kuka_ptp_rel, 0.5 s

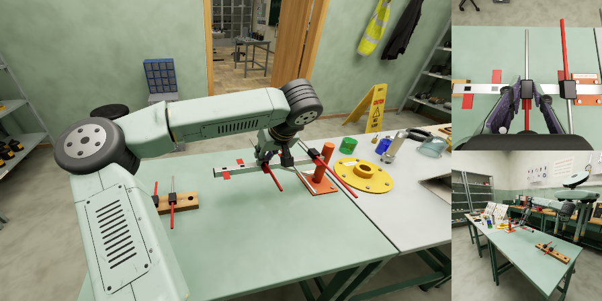R joints -33 111 73 116 92 95 91, 687 -194 939, 47 3 -88, 7 -100 1, 23. Torso joints 550. Base. Camera 241 -12 1296, 81 -11 -58, -14 -99 0

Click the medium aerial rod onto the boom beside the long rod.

PTP_REL {A1 -0.10, A2 1.15, A3 -1.74, A4 -1.02, A5 -1.54, A6 0.97, A7 0.79}
GRIP(0.3)
